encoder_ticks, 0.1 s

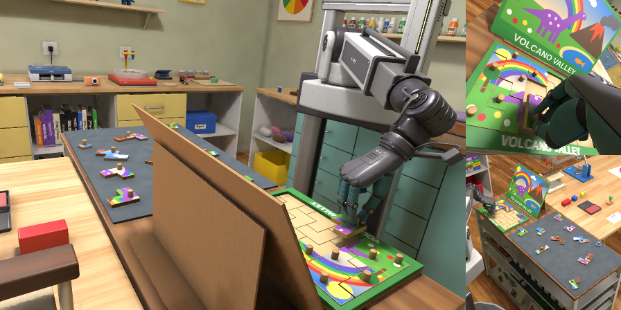R joints -35 79 88 -37 -71 84, 601 268 58, 0 0 -100, 79 -62 0, 3, tips 15 39 121, 24 61 122, 7 53 122, -8 30 72, -17 31 64. Torso joints 645. Base. Camera 1194 398 360, -76 -56 -34, -62 78 9
1645,2948,88,1622,1237,2998,3,15,39,121,24,61,122,7,53,122,-8,30,72,-17,31,64,645,0,0,2048

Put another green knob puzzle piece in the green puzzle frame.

1643,2947,90,1617,1229,3000,0,15,41,120,23,59,122,6,52,122,-8,30,71,-16,31,65,645,0,0,2048
